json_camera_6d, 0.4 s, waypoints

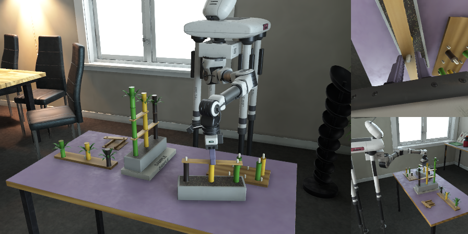R 152 174 1237, 10 94 33, 11 -34 93, 24. Base. Camera 761, -1 -94 -35
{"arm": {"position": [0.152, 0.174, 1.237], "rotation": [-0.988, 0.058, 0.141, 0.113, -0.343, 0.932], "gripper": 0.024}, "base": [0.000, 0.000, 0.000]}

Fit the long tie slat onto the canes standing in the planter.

{"arm": {"position": [0.153, 0.174, 1.239], "rotation": [-0.974, 0.027, 0.225, 0.203, -0.339, 0.919], "gripper": 0.000}, "base": [0.000, 0.000, 0.000]}
